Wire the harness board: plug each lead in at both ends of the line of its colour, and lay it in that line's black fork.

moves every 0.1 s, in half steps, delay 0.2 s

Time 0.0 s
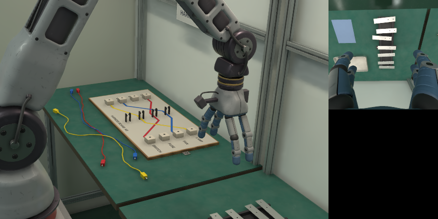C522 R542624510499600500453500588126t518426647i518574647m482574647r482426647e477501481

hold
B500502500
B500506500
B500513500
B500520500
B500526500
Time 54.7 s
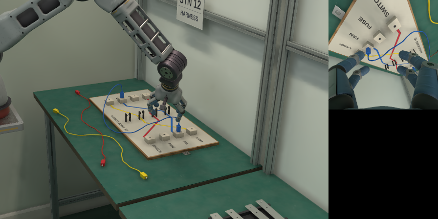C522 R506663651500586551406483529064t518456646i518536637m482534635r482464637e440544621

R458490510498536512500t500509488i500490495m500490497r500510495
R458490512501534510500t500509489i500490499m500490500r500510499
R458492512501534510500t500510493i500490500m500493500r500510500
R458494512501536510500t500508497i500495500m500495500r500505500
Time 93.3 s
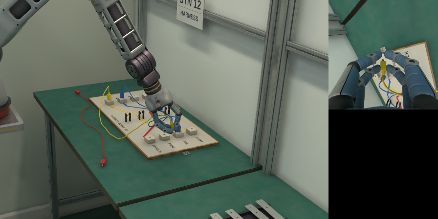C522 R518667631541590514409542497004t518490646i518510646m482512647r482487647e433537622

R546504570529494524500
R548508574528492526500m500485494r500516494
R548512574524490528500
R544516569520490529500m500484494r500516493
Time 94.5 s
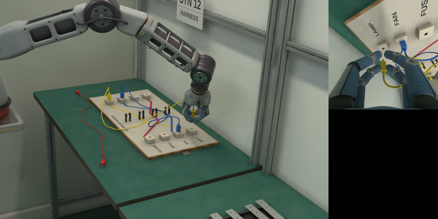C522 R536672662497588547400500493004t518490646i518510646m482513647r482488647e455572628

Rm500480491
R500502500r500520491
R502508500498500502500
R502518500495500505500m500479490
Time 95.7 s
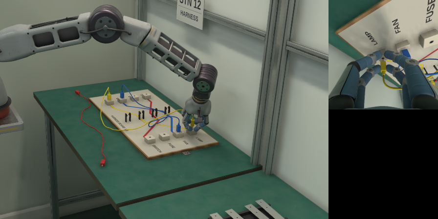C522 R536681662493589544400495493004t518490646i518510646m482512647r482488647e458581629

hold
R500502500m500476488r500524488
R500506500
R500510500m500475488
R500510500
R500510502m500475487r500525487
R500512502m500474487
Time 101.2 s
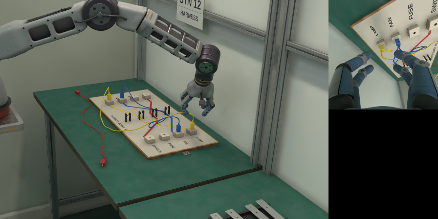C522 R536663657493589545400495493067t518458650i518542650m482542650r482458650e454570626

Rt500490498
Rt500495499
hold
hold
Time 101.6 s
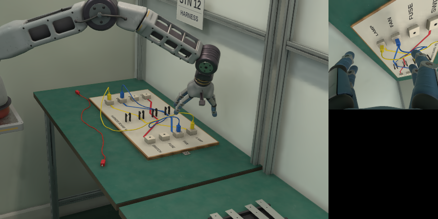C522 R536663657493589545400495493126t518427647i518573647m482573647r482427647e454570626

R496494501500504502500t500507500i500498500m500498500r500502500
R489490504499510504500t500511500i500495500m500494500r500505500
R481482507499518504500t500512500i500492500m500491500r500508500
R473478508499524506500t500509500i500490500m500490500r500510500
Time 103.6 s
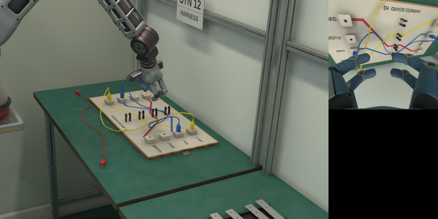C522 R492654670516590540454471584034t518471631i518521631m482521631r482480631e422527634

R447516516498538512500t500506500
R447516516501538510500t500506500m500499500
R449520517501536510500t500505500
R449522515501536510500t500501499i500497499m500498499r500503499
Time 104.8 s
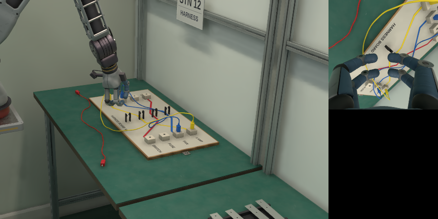C522 R462670679523594524537469588018t518483631i518517631m482517631r482483630e414525649

R477534507501530508500
R481534505501530508500
R483534504499534508500
R485536504499536508500
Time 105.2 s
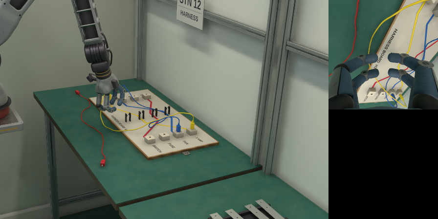C522 R457677680521596520554472579018t518483631i518517631m482517631r482483631e416528655

R487534504501532508500
R490528502501528506500
R492520503499522504500
R496514501499514504500
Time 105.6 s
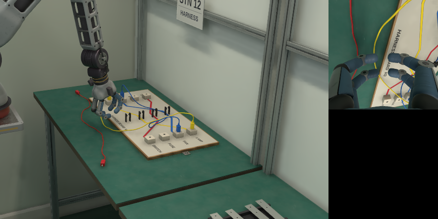C522 R454684681519597515573476564018t518483631i518517631m482517631r482483631e419533660

hold
R500502500500502500500
hold
R500500500
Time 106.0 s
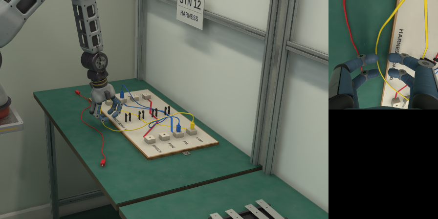C522 R453687681518597513579478557018t518483631i518517631m482517631r482483631e420535661

hold
R500500500
R494506501500502500500
R488514502500504502500
R483526504497504504500
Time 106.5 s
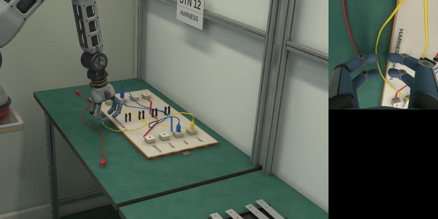C522 R452687682519597513579477556018t518483631i518517631m482517631r482483631e420535662

R483534506497506506500
R489536506
R497532504497502504500
R500522502
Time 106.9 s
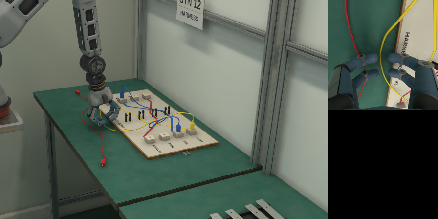C522 R449693683516598511582481554018t518483631i518517631m482517631r482483631e423540666

R500512502
hold
hold
hold
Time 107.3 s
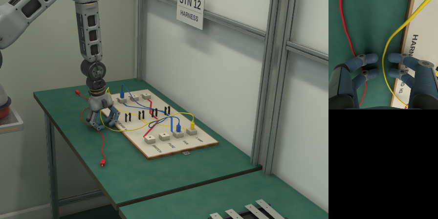C522 R449697683515598510582482554018t518483631i518517631m482517631r482483630e424543668

R500502500t500502500i500498500m500498500r500502500
R500504500t500506500i500495500m500495500r500505500
hold
R502504500i500495500m500495500r500505500
Rt500503500i500495500m500495500r500504501
Ri500495500m500495500r500504501
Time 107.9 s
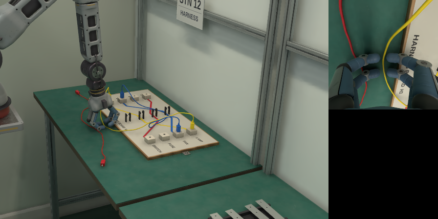C522 R449697683515598510582482554007t518489630i518512631m482513631r482487630e425543668

Rt500503501i500495500m500494500r500504501
Rt500503500i500495500m500494500r500505500
R500500500t500504500i500495500m500494500r500505500
R502494502t500504500i500494500m500494500r500505500
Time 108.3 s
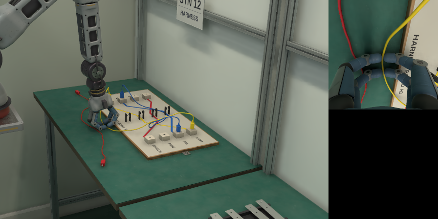C522 R449697683515598510582482554001t518491631i518508631m482508631r482491631e425543668

R504482503t500505500i500493499m500494499r500506500
R508470503500502502500t500501499i500498498r500507499
R521456507t500503497i500494496m500495496r500505497
R534448513497504504500t500506495i500490493m500490493r500508494
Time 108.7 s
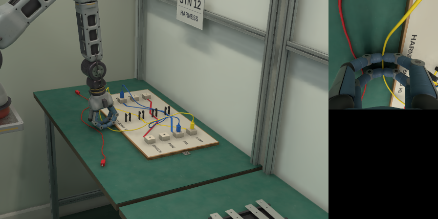C522 R450693683515598510583483553000t518492633i518506634m482506634r482493633e423540666

R552444520497506506500t500508495i500487492m500487491r500511492
R567446526497506508500
R580458530495506509500t500508495
R588476533494506511500
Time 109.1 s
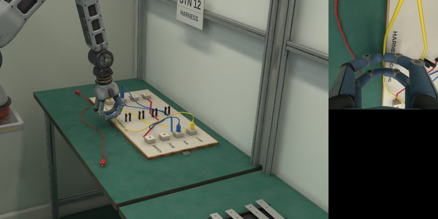C522 R458683687512599508585486551000t518493632i518506632m482506633r482493633e419534662

R580492530494506511500
R567502524492506511500
R546508517495504507500
R527510510497502506500
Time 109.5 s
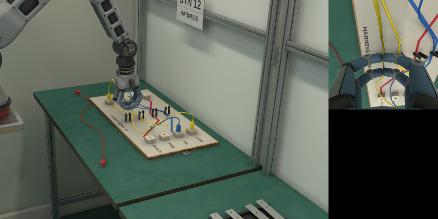C522 R475679693504600503588495548000t518493632i518506632m482506633r482493633e426541664

R511504506
hold
R500500500
hold
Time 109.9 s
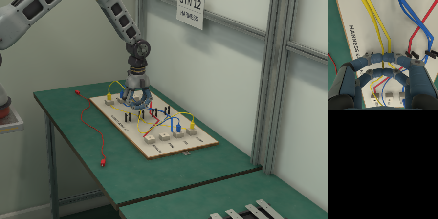C522 R480680695500600501589500546000t518493632i518506632m482506633r482493633e428545665

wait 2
R505504505
R513510508498500500500
R517520511
R519528511
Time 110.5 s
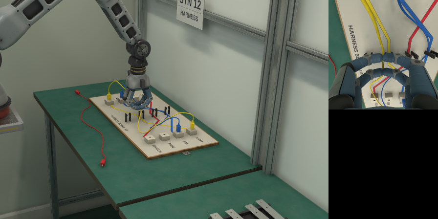C522 R481681695500600501589500546000t518493632i518506632m482506633r482493633e429546665

R513534508
R506538503
R500534500500498500500
R500528500
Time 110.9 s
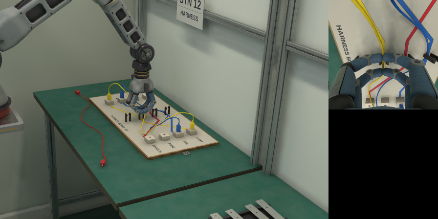C522 R484688697500600500589500546000t518493632i518506632m482506633r482493633e433552668

R500520500500500500500
R500514500
hold
hold
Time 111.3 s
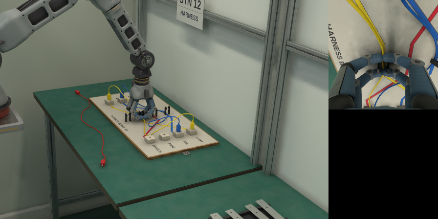C522 R484692697500600500588500547000t518493632i518506632m482506633r482493633e434556669

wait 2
Rt500506496i500490493m500490492r500509493
Rt500497498i500502497m500501496r500499496
Rt500487499i500514498m500514497r500487498
Rt500483501i500518499m500519499r500483499
Rt500485502i500517500r500484501
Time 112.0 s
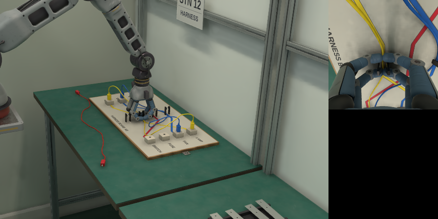C522 R484693697500600500588500547000t518491630i518507631m482506631r482492630e434556669

Rt500493501i500509500r500491500
Rr500497500
hold
Rt500501498
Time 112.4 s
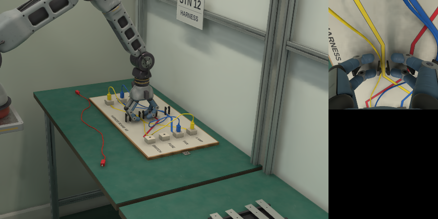C522 R484693697500600500588500547033t518475632i518524630m482524631r482476631e434556669

Rt500501499
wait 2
R500498500
R500496500
R500484500
R500470500
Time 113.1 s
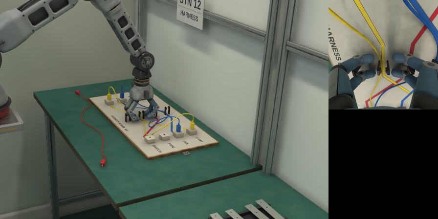C522 R484692697500600500588500547033t518476631i518524630m482525631r482476631e434555669

R500450500
R502430500
R502412502
R500406500
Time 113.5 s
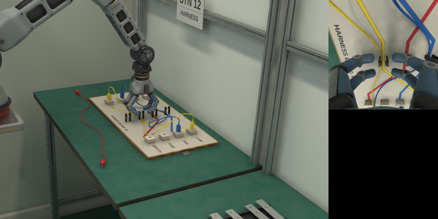C522 R484680697500600500588500547033t518476631i518524630m482525631r482476631e431549666

R500418500
R500440500
R500466500
hold
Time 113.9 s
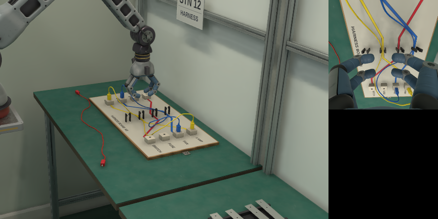C522 R484665697500600500588500547033t518476631i518524630m482525631r482476631e424539662

hold
hold
Rt500498502i500502502m500502502r500498502
Rt500489509i500512511m500512510r500488511
Rt500474516i500530517m500530516r500470517
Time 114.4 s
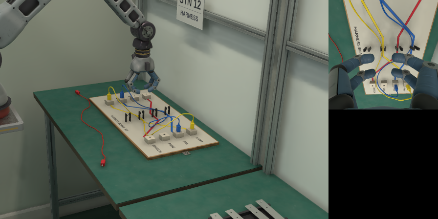C522 R484663697500600500588500547035t518475632i518526632m482526632r482474632e423538662

Rt500458514i500538514m500538514r500462514
Ri500533506m500533506r500467506
Rt500477500i500520500m500520500r500480500
Rt500490498i500511499m500511499r500489499
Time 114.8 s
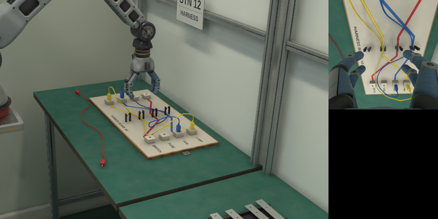C522 R484663697500600500588500547111t518436649i518563648m482563648r482437648e423538662

Rm500506499
hold
hold
R493496507502500502500t500507500i500497500m500497500r500503500
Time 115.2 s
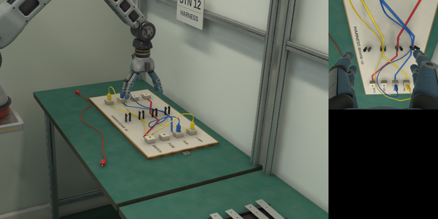C522 R484663697500600500588500547126t518426647i518574647m482574647r482426647e423538662

R484492516506500503500t500510500i500493500m500493500r500507500
R470490528511500506500t500512500i500490500m500490500r500509500
R458490538515500508500t500509499i500490499m500490499r500510499
R446488551519500511500t500507499i500490499m500490499r500510499
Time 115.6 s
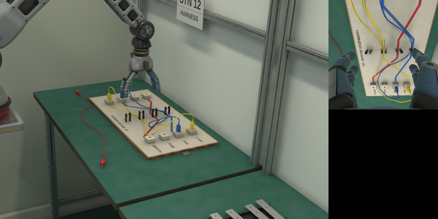C522 R479662702497600506588500547111t518437647i518565647m482565647r482435647e422537662

R437486559522498513500t500505500i500490500m500490500r500510500
R430488562524498516500t500505500i500489500m500489500r500510500
R430492562524498514500t500505500i500489500m500488500r500511500
R430496564524498514500t500506500i500488500m500488500r500511500
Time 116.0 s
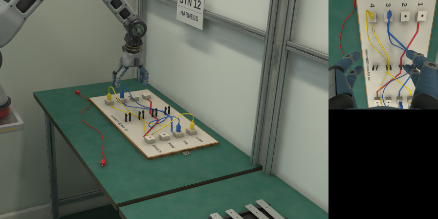C522 R465659715487597521588501548091t518445646i518552647m482553647r482447647e418534664

R430500564524500516500t500507500i500488500m500488500r500511500
R430502564524500516500t500508500i500488500m500488500r500511500
R430504562524498514500t500508500i500488500m500488500r500512500
R430508562526498514500t500508500i500488500m500488500r500512500
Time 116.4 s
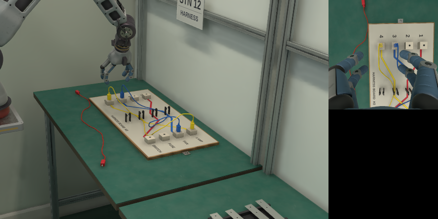C522 R450659730478590538587501548069t518454646i518538647m482538647r482460647e414533667

R430510562526500516500t500508500i500495500m500495500r500510500
R432512563524500516500t500509500i500495500m500495500r500505500
R432514563524498514500t500510500i500497500m500497500r500504500
R430520562524498514500t500501500m500498499
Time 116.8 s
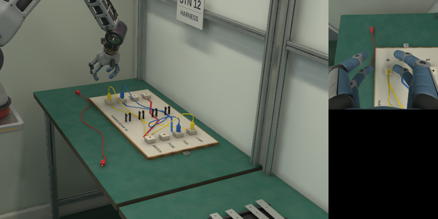C522 R435661744469579553587501549050t518464646i518530647m482530647r482470647e413535673

R432524561524498514500t500506499i500488497m500488497r500513497
R435530559524498514500t500501500i500499500m500499500r500501500
R437534557526500514500t500504500
R441540554526500516500i500501500m500501500r500499500
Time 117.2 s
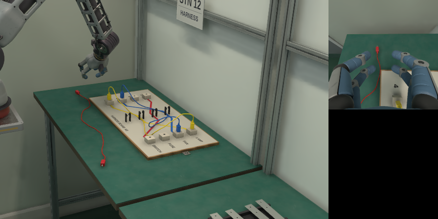C522 R422665756462567564586501551038t518469646i518523645m482523645r482478646e412542682

R449544547524500514500t500510498i500487496m500487496r500513496
R458542536521500511500t500500501i500502500m500502500r500498500
R470536526517500509500t500501500i500502501m500502501r500498501
R481528517513500506500t500497501i500509502m500509502r500491502
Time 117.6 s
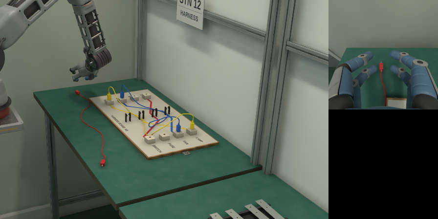C522 R410674767456549575586500551032t518473646i518521645m482521645r482479645e414555692

R489518508507500505500m500504501
R495508503504500503500
hold
R500500500
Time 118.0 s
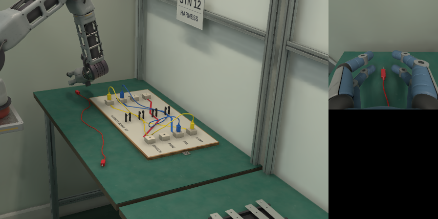C522 R408677769454544577586500551039t518472646i518528646m482527646r482473646e415561696

hold
Rt500501500i500499500m500499500r500501500
R500504500t500504500i500496500m500496500r500505500
R500506500
R500512500500498500500t500504500i500496500m500496500r500505500
R498516500t500504500i500496500m500496500r500504500
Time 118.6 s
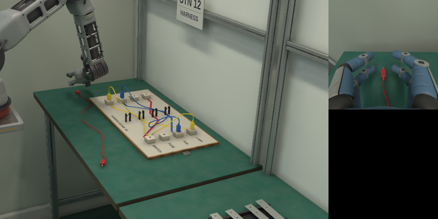C522 R408678769454544577586500551033t518476646i518525646m482524646r482477646e415562696

R498520500500498500500t500502500
R498520500500498500500t500510497i500486496m500486496r500514495
R500526500498498500500t500501500i500499500m500499500r500501500
R500528500498498500500t500505499i500493498m500493498r500507498
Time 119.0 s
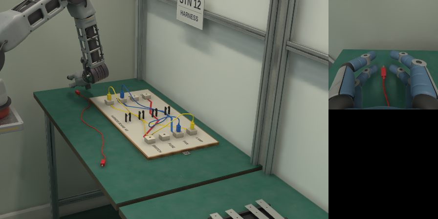C522 R408682769453544577585500552024t518480646i518520646m482519646r482482646e416566697

R500528500500498500500t500496501i500505502m500506502r500494502
R500528500t500498501r500495502
R500520500t500497501
R500510500r500497501
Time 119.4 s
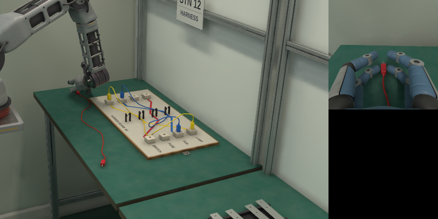C522 R408688769452544576585500553022t518481646i518518646m482518646r482482646e418571699

R500504500
R500502500
hold
hold
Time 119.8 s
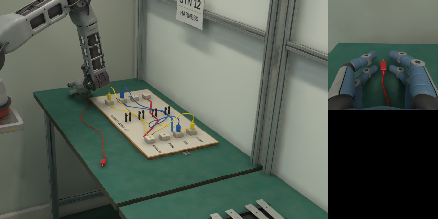C522 R408689769452544576585500553024t518480646i518520646m482521646r482479647e418572699

Rt500503500i500497500m500497500r500504500
Rt500504500i500496500m500496500r500505500
Rt500504500i500496500m500496500r500505500
Rt500504500i500496500m500496500r500505500
Rt500504500i500496500m500496500r500505500
Rt500504500i500496500m500496500r500505500
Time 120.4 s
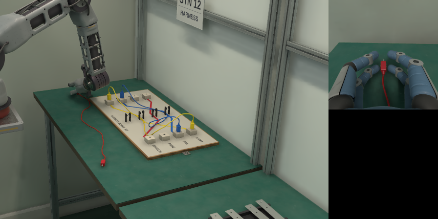C522 R408689769452544576585500553016t518484646i518516646m482517646r482485647e418572699

Rt500504500i500496500m500495500r500506500
Rt500504500i500496500m500501500r500501499
Rt500504500i500496500m500500499
Rt500504500i500495500m500500499r500500499
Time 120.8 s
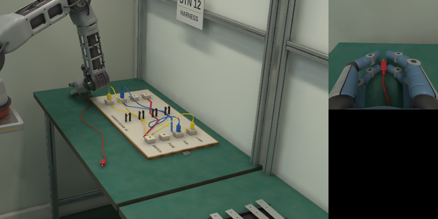C522 R408689769452544576585500553005t518490646i518511646m482515647r482487647e418572699

Rt500504500i500495500
Rt500504500i500495500m500500501
Rt500502499i500497498m500496499r500505498
Rt500509495i500486493m500485494r500516493
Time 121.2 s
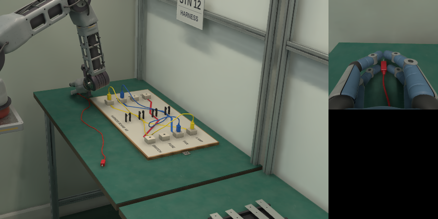C522 R408689769452544576585500553000t518493647i518507647m482516647r482487647e418572699

Rt500503498i500495497m500493497r500507497
Rt500501499i500497498m500496498r500504498
Ri500497499r500504499
hold
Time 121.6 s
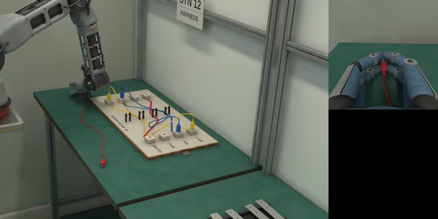C522 R408689769452544576585500553000t518494646i518506646m482515646r482488646e418572699

hold
Rm500496499
hold
R500498500i500498499
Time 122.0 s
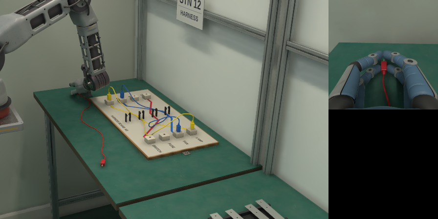C522 R408689769452544576585500553000t518493646i518506646m482515646r482488646e418572699

R500492500t501500500i500500499m500495499r500503499
R504482501496500497500t500498500i500503500m500495500r500502500
R508470501493498495500t500497500
R514458500487496490500t500497501m500495500
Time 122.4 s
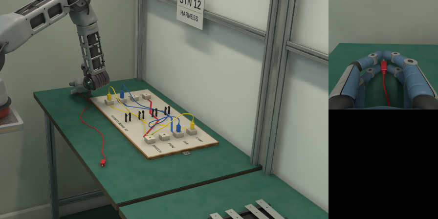C522 R408687769453545575585500553000t519493646i518508646m482515647r482488647e418570699

R524450500482494483500m500494499r500504499
R535448499477492478500m500494499r500505499
R543450498473494478500m500493499r500506499
R551452497471494476500m500493498r500507498
